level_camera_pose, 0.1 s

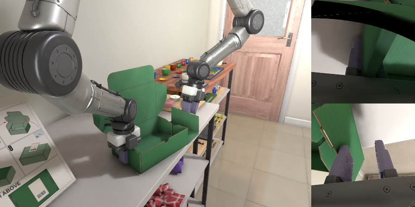R 137 372 835, -20 96 -20, 68 28 67, 38. L -104 431 596, 0 100 0, 71 0 70, 9. Base. Camera 457, 0 37 93, 100 1 0
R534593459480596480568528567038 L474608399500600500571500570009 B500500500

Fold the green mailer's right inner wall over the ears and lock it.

R531591455471591471565541564072 L474609399501600500571500570007
